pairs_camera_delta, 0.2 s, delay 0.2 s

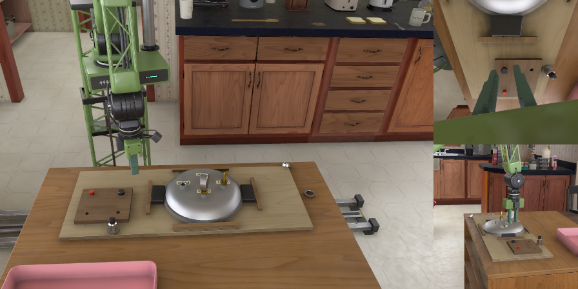R -268 84 1218, -4 83 55, 34 53 -77, 29. Base. Camera 889, 4 -83 -55

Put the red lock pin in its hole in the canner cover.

position x=-108 y=+42 z=+20 rotation rx=+0.1 ry=+0.0 rz=+0.0 | base forward=+0 left=+0 turn_left=+0.0
